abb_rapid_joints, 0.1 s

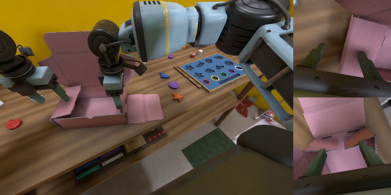R joints 139 20 -103 93 -76 82 -1, 526 -62 78, 1 0 -100, -95 32 -1, 71. L joints 135 31 -97 86 98 -83 35, 601 154 93, 10 -7 -99, -32 -95 3, 74. Torso joints 306. Base. Head -24 48. Camera 215 -32 405, 61 -27 -74, -41 -91 0
T_ROB_R: MoveAbsJ [139.0,20.3,-102.7,92.8,-76.3,81.9,-1.1], vmax, fine, tool0;
T_ROB_R: g_MoveTo 71.4;
T_ROB_L: MoveAbsJ [135.2,31.2,-97.4,85.7,97.6,-82.7,35.4], vmax, fine, tool0;
T_ROB_L: g_MoveTo 73.9;
Set_torso [305.9];
Set_base [0.0,0.0,0.0];
Set_head [-23.9,48.0];

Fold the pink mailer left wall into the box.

T_ROB_R: MoveAbsJ [138.3,20.2,-103.2,92.7,-76.9,81.3,-1.1], vmax, fine, tool0;
T_ROB_R: g_MoveTo 71.6;
T_ROB_L: MoveAbsJ [134.5,32.0,-98.5,91.7,90.9,-77.5,41.1], vmax, fine, tool0;
T_ROB_L: g_MoveTo 69.9;
